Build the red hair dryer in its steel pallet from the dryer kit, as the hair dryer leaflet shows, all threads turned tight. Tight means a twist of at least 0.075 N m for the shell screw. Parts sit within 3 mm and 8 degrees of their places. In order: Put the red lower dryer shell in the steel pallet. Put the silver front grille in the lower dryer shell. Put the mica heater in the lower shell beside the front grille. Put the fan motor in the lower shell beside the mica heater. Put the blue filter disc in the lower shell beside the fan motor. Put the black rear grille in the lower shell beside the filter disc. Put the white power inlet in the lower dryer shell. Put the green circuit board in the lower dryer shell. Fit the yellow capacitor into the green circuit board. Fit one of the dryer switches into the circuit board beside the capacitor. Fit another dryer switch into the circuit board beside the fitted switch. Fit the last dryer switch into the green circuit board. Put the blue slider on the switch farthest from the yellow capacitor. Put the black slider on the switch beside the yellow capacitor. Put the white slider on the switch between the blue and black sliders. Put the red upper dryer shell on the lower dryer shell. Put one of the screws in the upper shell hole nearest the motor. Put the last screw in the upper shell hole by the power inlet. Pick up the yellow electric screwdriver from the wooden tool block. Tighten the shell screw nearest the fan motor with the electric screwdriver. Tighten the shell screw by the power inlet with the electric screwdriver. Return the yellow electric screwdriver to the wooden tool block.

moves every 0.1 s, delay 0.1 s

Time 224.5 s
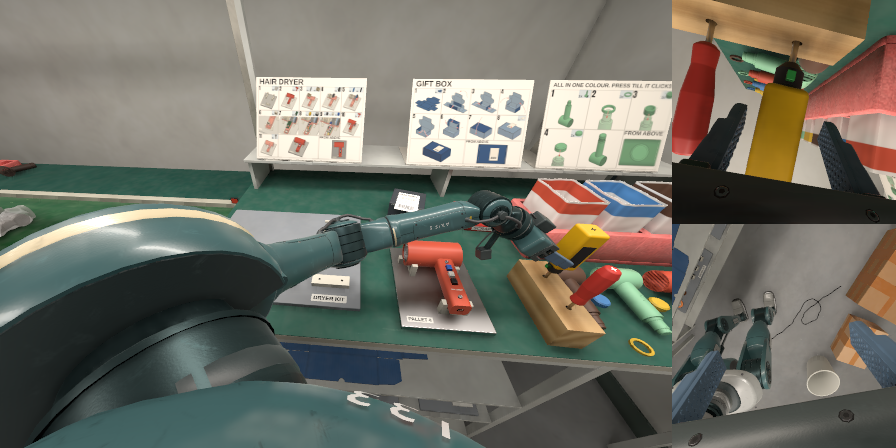C539 R599539216499600500568501427110e589499143 L623589339587549491510499599064e504576331 E547539

L471483503
L477487502
L486492501
L494497501
L499499500
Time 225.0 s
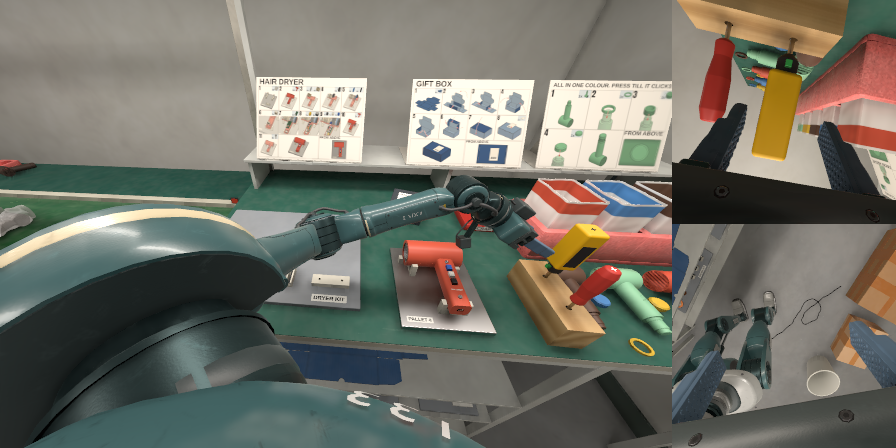C539 R599539216499600500568501427110e589499143 L611582340587549491510499599064e492577337 E547539

hold
hold
hold
hold
hold
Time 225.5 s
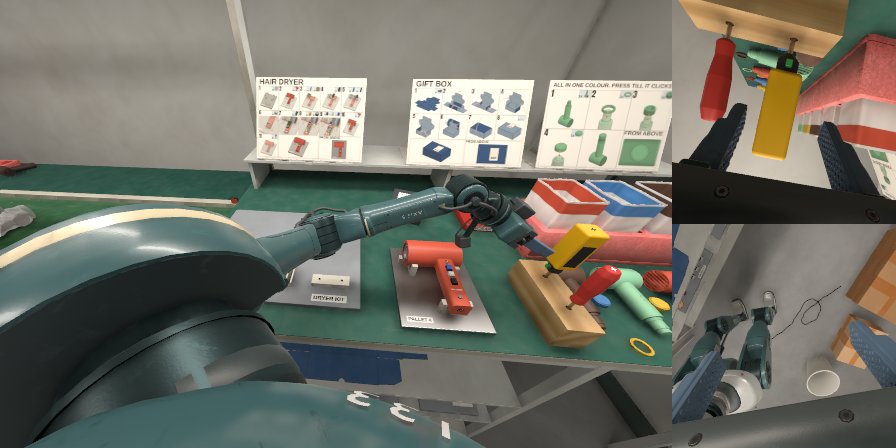C539 R599539216499600500568501427110e589499143 L611582340587549491511499599064e492577337 E547539

hold
hold
hold
hold
hold
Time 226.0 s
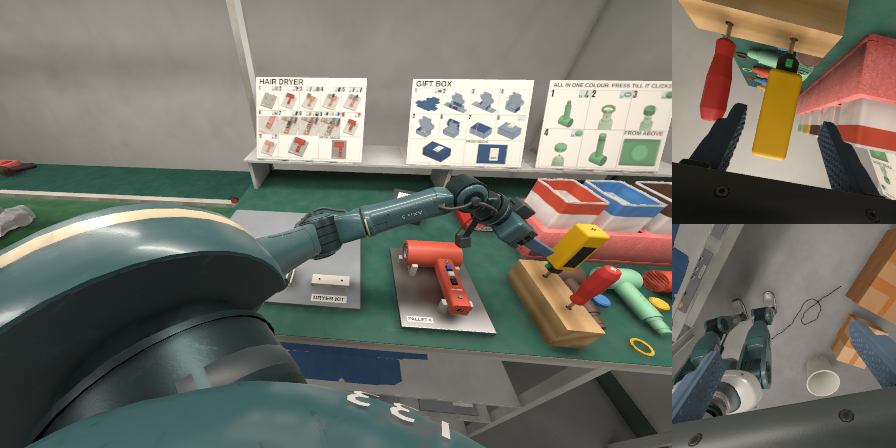C539 R599539216499600500568501427110e589499143 L611582340587549491511499599064e492577337 E547539

done
